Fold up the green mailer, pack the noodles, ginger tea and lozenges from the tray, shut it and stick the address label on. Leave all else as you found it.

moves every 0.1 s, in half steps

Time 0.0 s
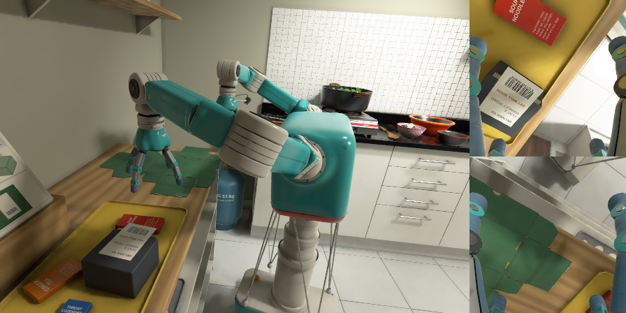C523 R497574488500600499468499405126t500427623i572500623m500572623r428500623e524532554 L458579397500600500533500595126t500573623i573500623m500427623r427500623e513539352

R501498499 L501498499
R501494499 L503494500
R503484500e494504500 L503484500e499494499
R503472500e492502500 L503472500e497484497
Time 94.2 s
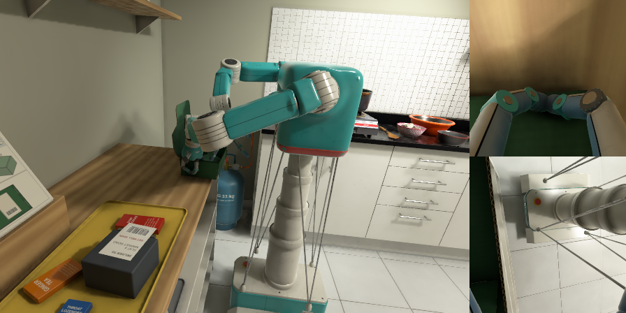C523 R507603509528593523561501421126t500395599i604500601m500602602r396500601e498525564 L466621494493599515420504440019t500506618i507500619m500474620r475500620e492554419

R502524511500498500500 Lm503505498r507509497
R502522509 Lm503506498r506509498
R504524510r499500499 Lm503506498r506509498
R504528513 Lm503506498r506509498
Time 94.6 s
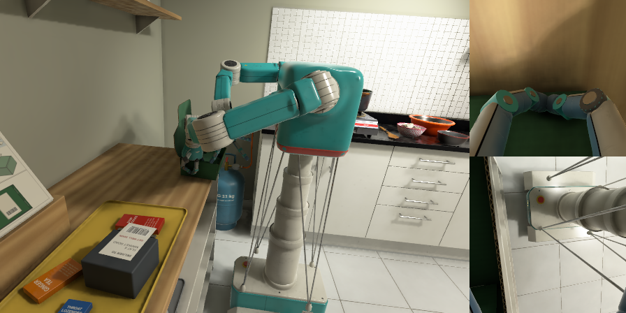C523 R507607510525595520563500422126t500395599i604500601m500602602r395500598e498527565 L465621494492599515420503440019t500506618i507500619m500473620r475500620e492554419

R504532516 Lm503506498r506509498
R504528516 Lm503506498r506509498
Lm503506498r506509498
Lm503506498r506509498
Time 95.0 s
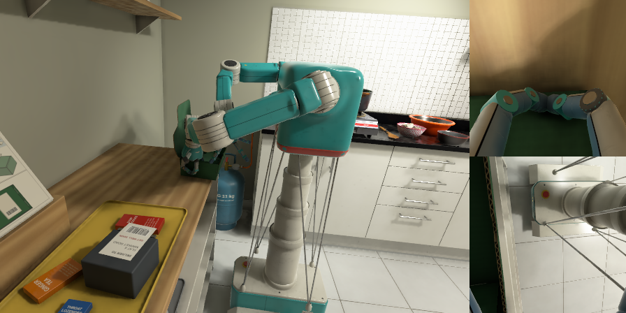C523 R507608511521596517563500423126t500395599i604500601m500602602r394500598e498527567 L465621494492599515420503440019t500506618i507500619m500473620r475500620e492554419

Lm503506498r506509498
Rr501500501 Lt500495497i489500493m502504498r505503499
Lt500498499i496500498m501501500r502502500
Lt500501500i501500500m500499500r499500500
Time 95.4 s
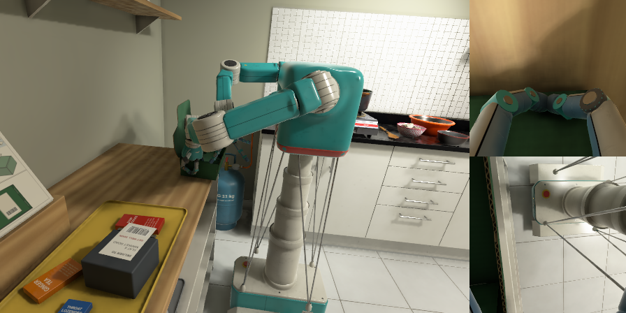C523 R507609511521596517563500423126t500395599i604500601m500602602r394500598e498527567 L465621494492599515420503440020t500507619i507500619m500473621r474500621e492554419

Lt500501500i502500500m500498500r499500500
Rr501500502 Lm500499500
hold
hold
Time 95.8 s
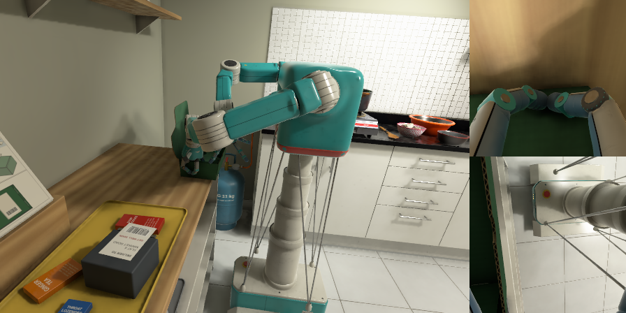C523 R506609511521596517563500422126t500395599i604500601m500602602r394500598e498527567 L466620494493599516420504440023t500508619i509500620m500471621r473500621e492554418

Rr502500502
hold
Rr502500503 Lt500500499
L497498500
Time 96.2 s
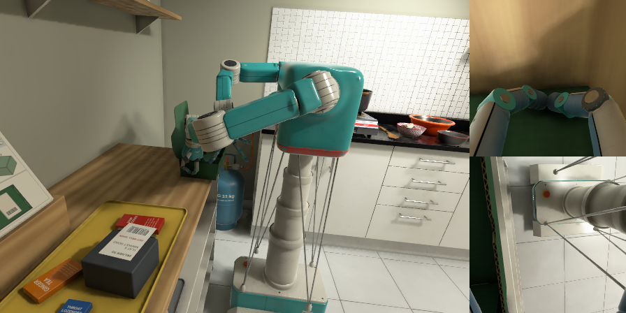C523 R506609511521596517563500422126t500395599i604500601m500602602r394500598e498527567 L466620494493599516420504440023t500508619i509500620m500471621r473500621e492554418

Lm500501499
hold
hold
Rr503500504 Lt500513503i512500502m500493501r492500501
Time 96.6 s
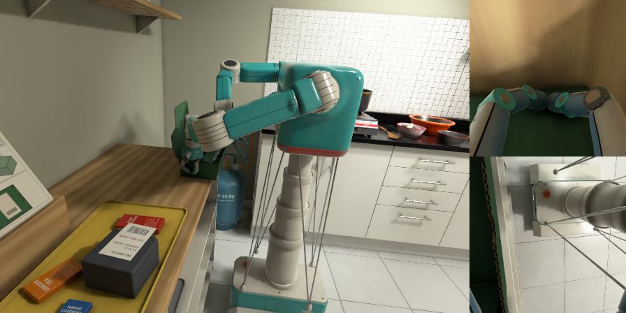C523 R506609511521596517563500422126t500395599i604500601m500602602r394500598e498527567 L465620494493598516420504440024t500508618i509500619m500471620r473500621e492554419

Lt500516504i515500503m500490502r488500502
Lt500515504i515500503m500490503r491500502
Lt500508502i510500502m500497502r497500501
Lt500504501m500502501r503500501
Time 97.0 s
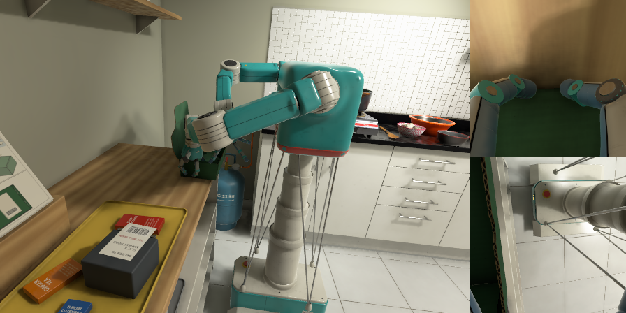C523 R506609511521596517563500422126t500395599i604500601m500602602r394500598e498527567 L465620494493599516420503440049t500524622i523500622m500462623r464500623e492554419

Lt500502500m500506500r505500500
Rr504500505 Li502500500m500507500r507500500
Lt500501500m500507500r507500500
Lm500506500r505500500
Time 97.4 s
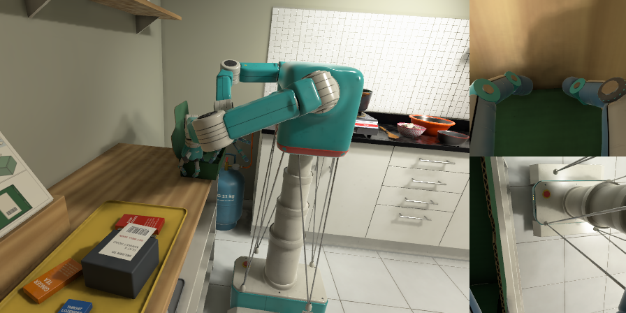C523 R506609511521596517563500422126t500395599i604500601m500602602r394500598e498527567 L465620494493599516420504440045t500527623i527500623m500469623r470500623e492554419

L501500501t500492500i492500500m500507500r506500500
Lt500489500i489500500m500512500r512500500
L500500503t500489500i488500500m500500499r511500500
L500502503t500489500i488500500m500498499r504500500
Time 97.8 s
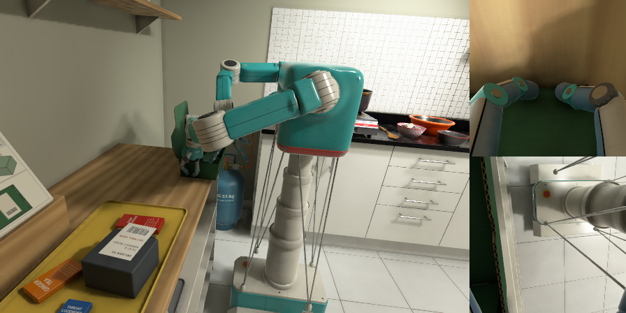C523 R506609511521596517563500422126t500395599i604500601m500602602r394500598e498527567 L466620495493598516420504440029t500517623i519500623m500475624r478500624e492554419

Rr505500506 Lt500498499i496500498m500508497r506500497
L500502500t500490493i484500489m500524490r520500489
L500502503t500483486i474500478m500536479r533500478
Lt500479484i472500476m500535477r534500475
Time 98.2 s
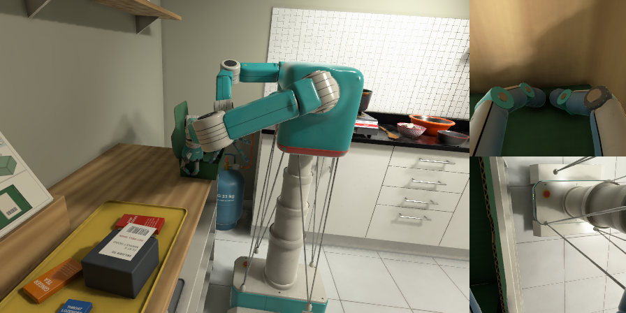C523 R506609511521596517563500422126t500395599i604500601m500602602r394500598e498527567 L466621495493599516420504440018t500512621i512500621m500480622r482500622e492555420

L500500503t500484489i475500481m500528482r528500481
L500500506t500487491m500523486r523501485
Lt500484488i473501478m500527481r527501480
Rr505500507 L501502507t500481486i470501474m501530477r530501476
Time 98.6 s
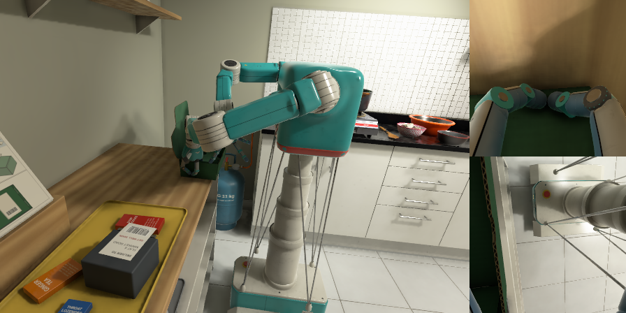C523 R506609511521596517563500422126t500395599i604500601m500603602r394500598e498527567 L466622495493599515420503440011t500510619i511500619m500485620r486500620e492555420

Lt500479483i467501469m501533472r533501471
Li468501471m501533473r533501472
Rr506500507 Li468501471m501533473r533502472
Li468502471m501533472r533502472
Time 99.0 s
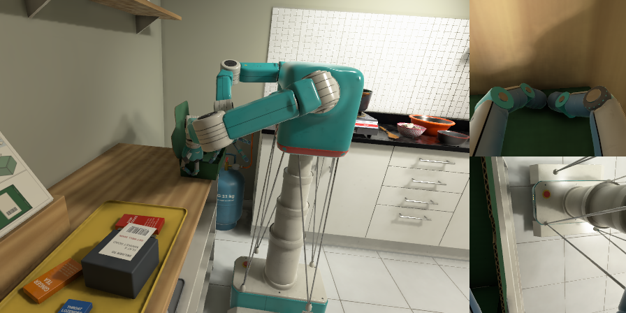C523 R506609511521596517563500422126t500395599i604500601m500603602r394500598e498527567 L466622496493599515420503440011t500509619i511500619m500485620r486500620e492555420

Lt500480484i468502470m501533472r533502472
Rr506500508 Lt500484489i472502478m502528479r528502479
Lt501490494i479503486m502521487r521503487
L500504506t501496498i486503492m503513493r513504493
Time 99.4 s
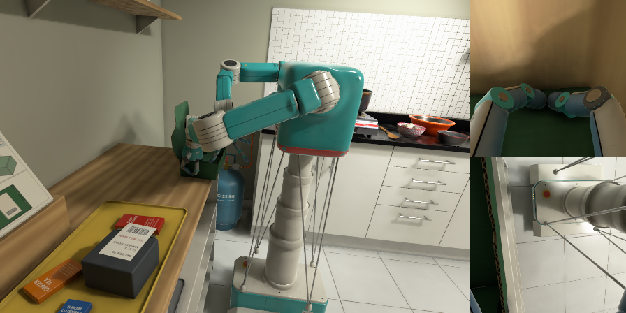C523 R506609511521596517563500422126t500395599i604500601m500603602r394500598e498527567 L466622496493599515420503440011t500509619i511500619m500485620r486500620e492555420

Rr507500508 Lt501498499i490504495m503509496r508504496
L500506503t501500500i493504497m503505498r505504498
Lt501502501i496504498m503503499r502504499
L500508503501500499500t501503501i498504499m503501499r500504500
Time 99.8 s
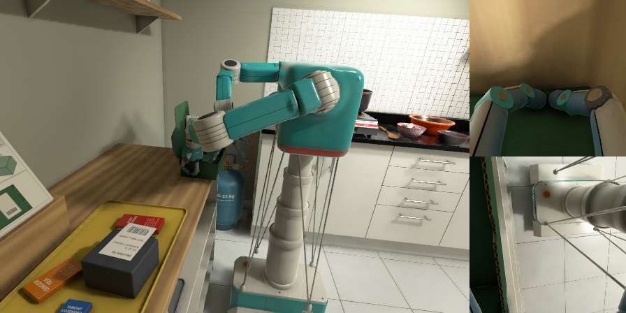C523 R506609511521596517562500422126t500395599i604500601m500603602r394500598e498527567 L466622496493599515420503440014t500511620i511500619m500484621r485500621e492555420

Lt501503502i499504500m503500500r498504501
Lt501500500i499504500m503500500r498504501
Rr507500509 Lt501496498i494504497m503502499r502504499
Lt501496498i494504497m503502499r503505499
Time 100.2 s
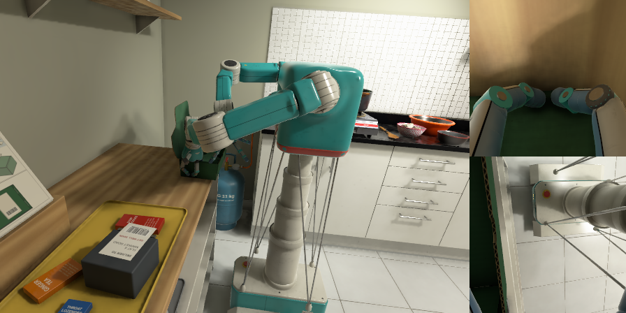C523 R506609511521596517563500422126t500395599i604500601m500603602r394500598e498527567 L466622496493599515420504440016t500513621i512500620m500483621r484500621e492555420

R508522514513502485500 Lt501496499i493505497m503503499r504505499
R509528516508502485500r508500509 Lt501496499i492505497m503504499r504505499
R509532516503502486500 Lt501496499i493505497m503504499r503505499
R511534517503502486500 Lt501500500i498504499m503502500r501504499
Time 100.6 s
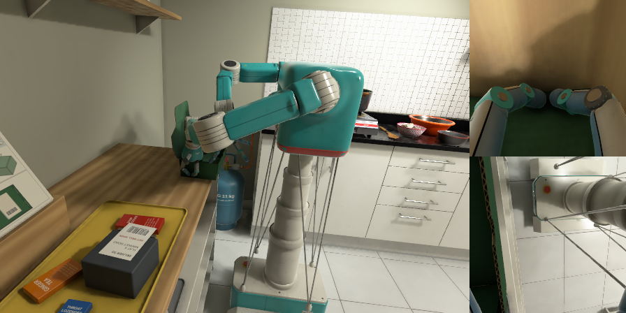C523 R506610511520597512563497422126t500395599i604500601m500603601r394500598e497527570 L466622496493599515420504440015t500512621i511500620m500484621r484500622e492555420

R511536520503502486500 Lt500502501i500503501m502500501r500503500
R511538520503500483500r509500510 Lt500503501i502503501m501499501r499503500
R512536519506502483500 Li503502502m501498501r498502501
R512534519 Lt500502501i503502502m501498501r498501501
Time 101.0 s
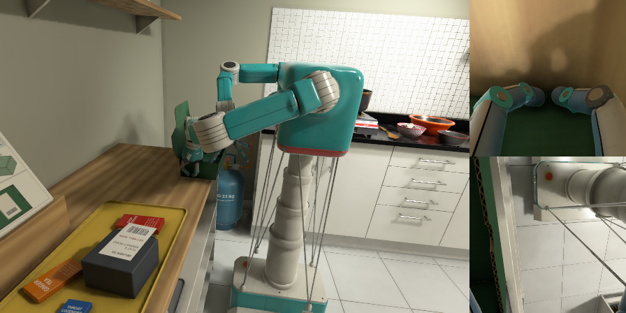C523 R506612511518598504564491423126t500395599i604500601m500603601r394500598e497529576 L466623496493599516420504440018t500514622i513500621m500483622r483500622e492555420

Li503501502r498501501
Rr510500511 Li501501500m500501500r501500500
Lt500501500i501500500m500501500r501500500
R511528517516502479500
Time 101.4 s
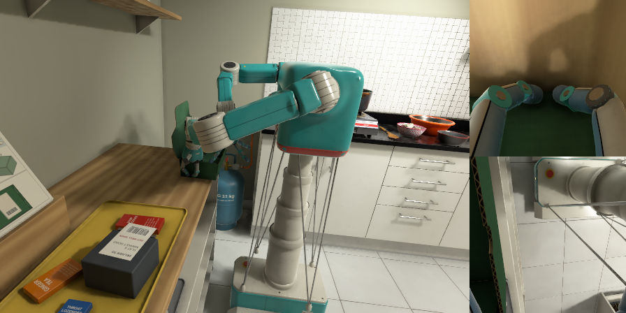C523 R507612511517598502563490423126t500395599i604500601m500603601r394500598e497529576 L466623496493599516420504440021t500516623i515500622m500482623r482500623e492556420

R511532517512500478500 Lt500501500
R511536520508500476500r510500512 Lt500502501i503500501r499500501
R512538522505500476500
R513538520508502476500r511500512 Li502500501
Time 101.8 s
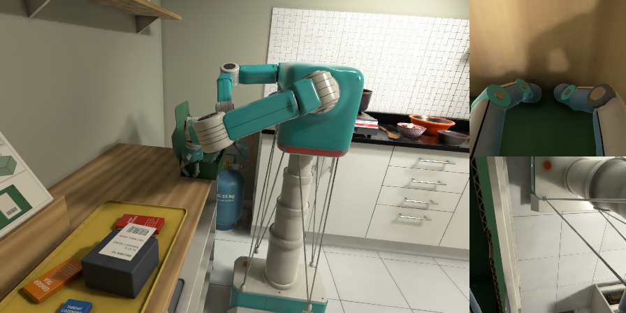C523 R506613512520598494565483426126t500395599i604500601m500603601r394500598e498531581 L466623496493599516420504440022t500518623i517500623m500482623r482500623e492556420

R512536519
hold
R513534518521502478500r512500513
hold
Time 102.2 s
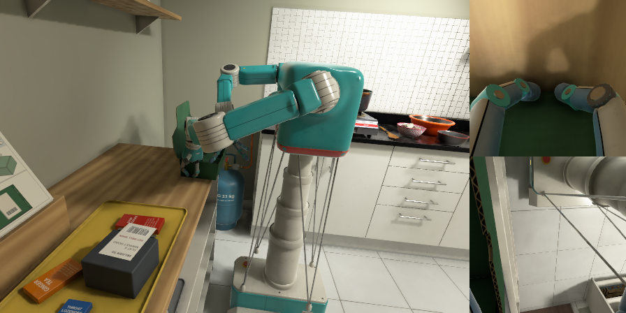C523 R506614512520598491565480426126t500395599i604500601m500603601r394500598e498532583 L466623496493599516420504440023t500518623i518500623m500482623r481500623e492556420

hold
R500498500500500500500
hold
Rr509500509
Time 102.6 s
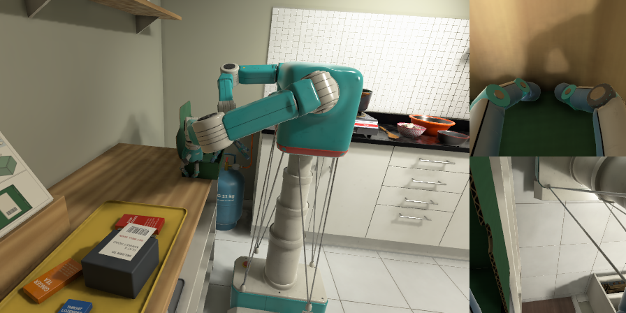C523 R506613512516598487566479428126t500395599i604500601m500603601r400500605e498531584 L465623496493599515420504440023t500518623i518500623m500482623r481500624e492556420

Rr501500502
R501504501r501500501
R503510506509502489500r501500501
R505522512512502483500r500500501 L500500500
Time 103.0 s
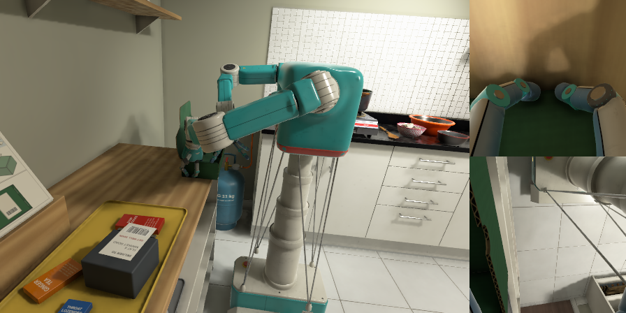C523 R506613512519598489565479427126t500395599i604500601m500603601r397500601e498532584 L466623496493599516420504440023t500518624i518500623m500482623r481500624e492555420

R506532516515502478500r502500502
R509542522519504474500
R510550526520504471500
R510552529517502471500
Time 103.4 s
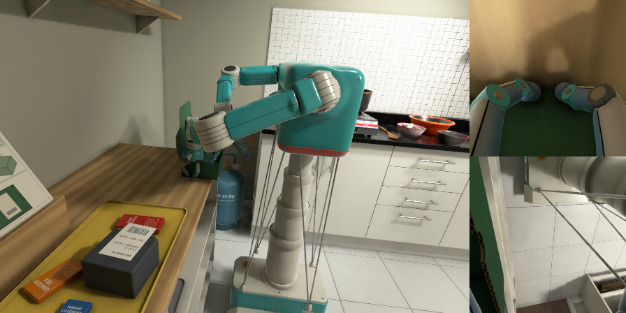C523 R507614512524596487564475428126t500395599i604500601m500603601r394500597e498534585 L466623496493599516420504440023t500518624i518500623m500482623r481500624e492556420

R496500498500500500500m500501498r506500507
R496496496
hold
Rr497500496
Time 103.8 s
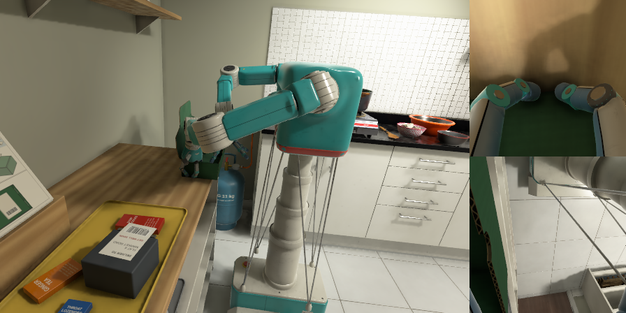C523 R506614512520597484565475429126t500395599i604500601m500602603r399500603e498533586 L465623496493599516420504440023t500518624i518500623m500482623r481500624e492556420

Rr497500497
R500492500r498500498 L500498500t500494500i495500500m500505501r506500500
R499456499 L501496501497496500500m500509501
R497430508506498500500 L501494504496494501500t500499500i494500500m500505500r506500500
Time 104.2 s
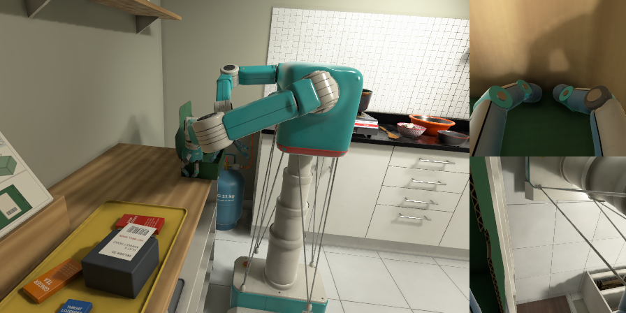C523 R506610512523596487564475428126t500395599i604500601m500602603r397500601e498531586 L465623496493599515421504439018t500515624i516500624m500484624r485500624e492555421

R497432538508490509500 L503494506493494501500t500501499i494500500m500500499r504500499
R499450564509484516500 L503492503493494501500t500495498i496500498m500506497r505500498
R498464578511480520500 L501492504494494503500t500485493i483500489m500520489r518500489
R497470585513478523500 L503494503494494500500t500477487i472500479m500531479r529500479
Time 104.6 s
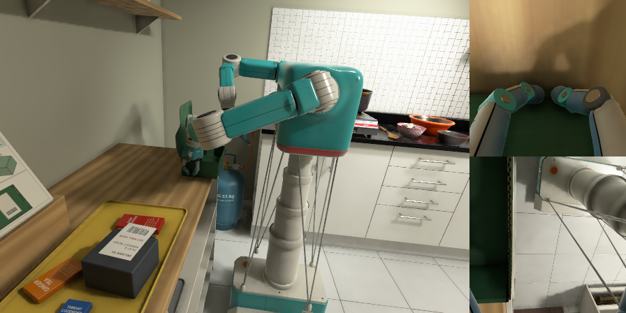C523 R505599524513599495574487434126t500395599i604500601m500602603r396500601e500519594 L465622497492599510423500436012t500513623i513500623m500487623r487500623e491555424

R497474588512476525500 L506496503494496500500t500476484i468500474m500534474r533500473
R497478588512476525500 L507496502496500501500r532500475
R492484592512476522500 L508498500496500501500
R486492594509472516500e537470569 L508498500494500500500
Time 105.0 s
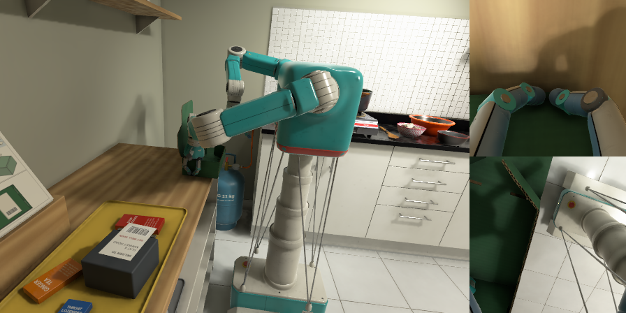C523 R503595541497600503584504446126t500395599i604500601m500602603r396500601e505510607 L466622497491599506424497435009t500511622i513500623m500489623r488500622e490554426

R478506594507468507500e541482571 L508498500493500501500
R469514594506466503500e544494568 L508498500493500501500
R467520594506466500500e546504567 L508500500494502500500
R465524592504466499500e546504561 L507498499496502501500
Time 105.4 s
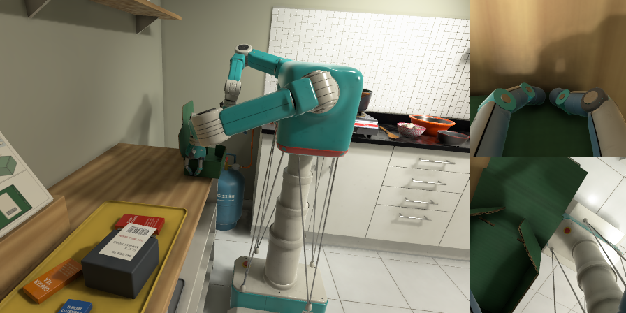C523 R498597562491599506594510469126t500395599i604500601m500602603r396500601e515508623 L468622497491600501424494435010t500512623i512500623m500489623r489500622e490554428

R465524589503466500500e542504548
R470520579503468500500
R484510545503482500500
L501500499
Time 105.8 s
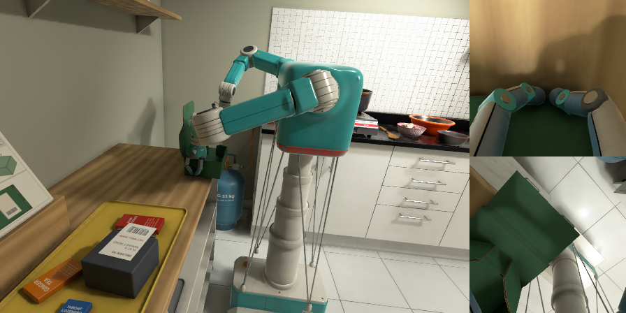C523 R491602581491599506599509492126t500395599i604500601m500602603r396500601e523509631 L468622497491600500424493435010t500512623i512500623m500489623r489500622e490554428

hold
R501498499500500500500
L503496500497500500500
hold
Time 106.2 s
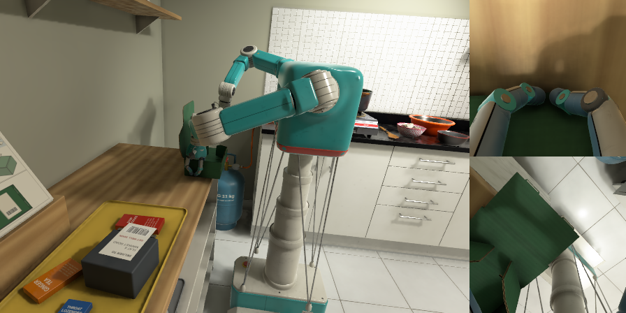C523 R491602581491599506599509493126t500395599i604500601m500602603r396500601e523509631 L468622497491600500424493435010t500512623i512500623m500489623r489500622e490554428

L500498500t500477484i469500476m501532475r530500477
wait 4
L503498500
hold
L503498500
hold
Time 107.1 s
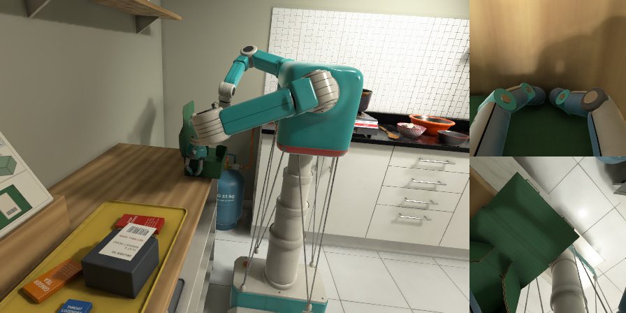C523 R491602581491599506599509492126t500395599i604500601m500602603r396500601e522509631 L468622497491600500424493435010t500512623i512500623m500489623r489500622e490554428

hold
Rt500501501i501500499m500503497 Lm501532474
Rt500506507i500500501m500498503r501500501
Rt500516515i497500504m500487512r504500504
Rt500524519i494500506m500476518r506500506
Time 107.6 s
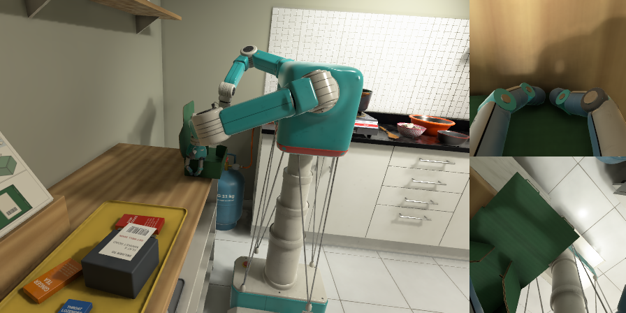C523 R491602581491599506599509492126t500406610i601500604m500595610r400500605e522509631 L468622497491600500424493435010t500512623i512500623m500489623r489500622e490554428

Rt500525516i495500505m500475516r504500504
Ri496500504m500482509r502500502 Lt500477483m501532474
Rm500492503 Lm501532474
Rr498500498 Lm501532474
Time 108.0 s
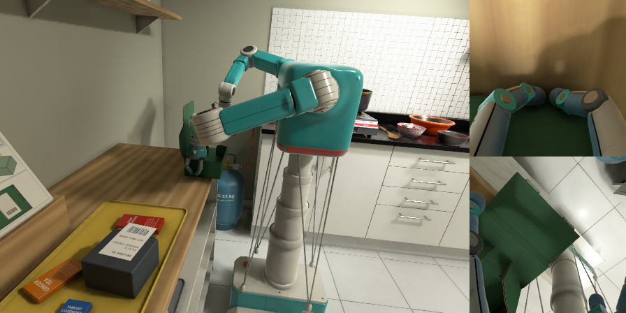C523 R491602581491599506599509492126t500427623i597500608m500572624r405500610e522509631 L468622497491600500424493435010t500512622i512500623m500489623r489500622e490554428

Rr498500498 Lm501532474
R499502496t500506500m500495499r499500499 Lm501532474
R491522487499500501500t500512500m500488500 Lm501533474
R481542479497500503500t500512500m500489500 Lm501533474
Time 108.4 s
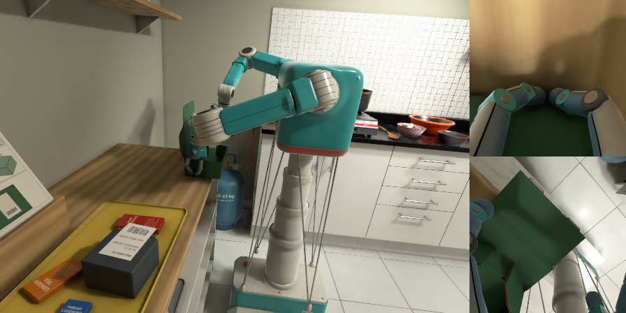C523 R489606579491599506599510492114t500436623i596500609m500564624r406500610e521510630 L469622497491600500424493435010t500512622i512500623m500489623r489500622e490554428

R478548477496500504500t500506501i499500501m500491502r499500499 Lm502533474
R478546474496502504500t500496500i500500499m500501500r498500498 Lm502533474
R484540465t500499500i500500499m500500499 Lm502533474r530500478
R488530457498500504500t500501499i501500499 Lm502533474
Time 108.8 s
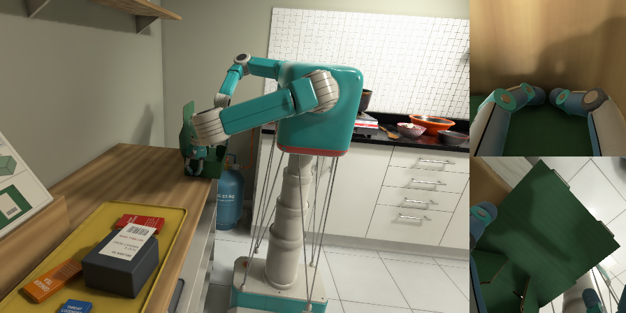C523 R485615573489599504599511491111t500436624i595500609m500561624r406500611e515519625 L469622497491600500424493435010t500512622i512500623m500489623r489500622e490554428

R492518447t500506501i501500500m500493501r498500498e469518461 Lm502533474
R495510442t500521500i499500501m500470499r501500500 Lt501476483m502533474
R495506439t500501500i499500501m500501500r497500497 Li469500477m502533474
R497502440r498500498 Lm502533474
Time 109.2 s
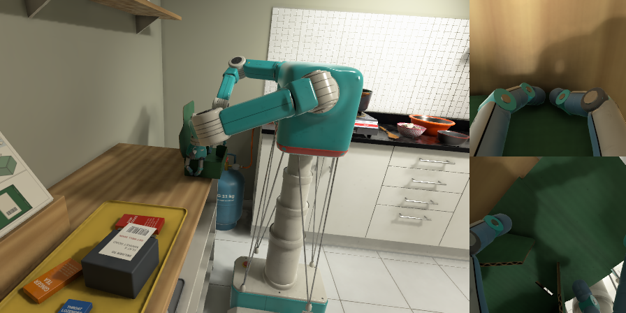C523 R483619559487599503599513492088t500447624i594500610m500549625r408500612e508523615 L468622497491600500424493435010t500512622i512500623m500489623r489500622e490554428

R497500440i503500497r496500496 Lt501476483m502533474
R497498440i503500497r498500498 Lt501476483m502533474
R497496438e478508450 Lt501476483i470499477m502533474
R495496436i502500498m500501499r498500498e479506448 L504496502t501476483m502533474
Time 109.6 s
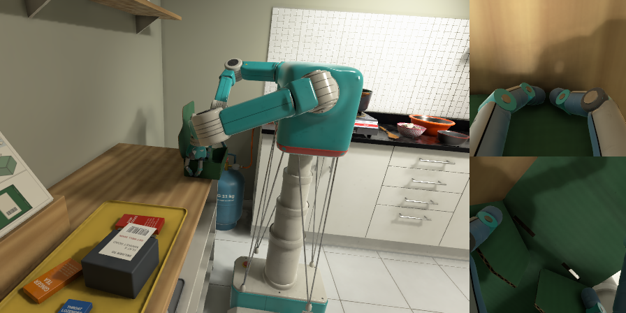C523 R481619547487599504599513491104t500441624i594500610m500559624r409500613e503526605 L468623496491600498424492435009t500512623i513500623m500489623r489500622e490554428

R496496433t500499499r498500498e481510444 Lt501476483m502532474
R498494439t500497499m500502499e484508447 Lt501476482m502532474
R498496469t500496499m500503499e493504474 Lm502532473
Lm502532473
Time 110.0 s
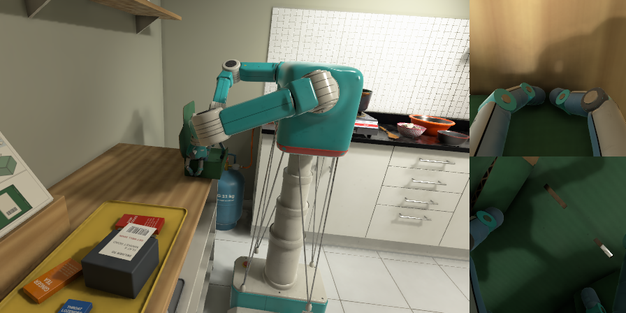C523 R480619537487599504599513491102t500442623i594500611m500558623r410500614e500528596 L469622497491600499424493435009t500512622i512500623m500489623r489500622e490554428

Rm500503499 Lm502532473r529499478
Rt500495499 Lt501476483m502532474
R502496509t500505500m500495500r494500495 Lt501476483m502533474
R505496541t500511500m500488500 Lt501476483m502533474
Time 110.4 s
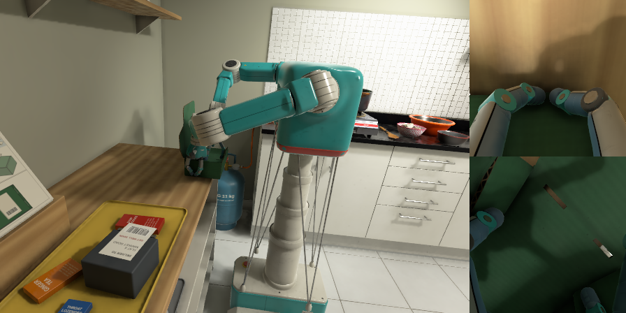C523 R481619539487599503599513492098t500445623i594500611m500556623r408500612e500527597 L469622497491600500424493435009t500512622i512500623m500489623r489500622e490554428

R509494571t500511500m500488500 Lt501476482m502533473
R511492583t500508500m500488500r497500497 Lt501476482m502533473
R512488584499502499500t500504500m500488500 Lt501476482m502533473
R515480587499508496500t500504500m500488500e537470572 Lm502533474
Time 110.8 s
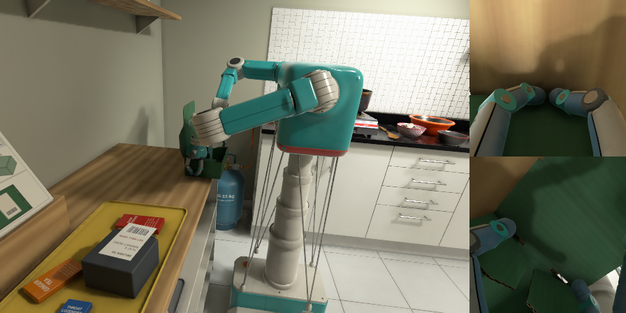C523 R483617557488599503599512490072t500455623i594500611m500541623r406500611e506524611 L469622497491600500424493435009t500512622i512500623m500489623r489500622e490554428

R521472590499514496500t500505500m500488500e544462571 Lm502533474r529499479
R525466589499516496500t500510500m500488500 Lm503533474
R532470585499518493500t500512500m500495500 Li470499478m503533474
R544488571500522492500t500512500m500495500 Lm503533474
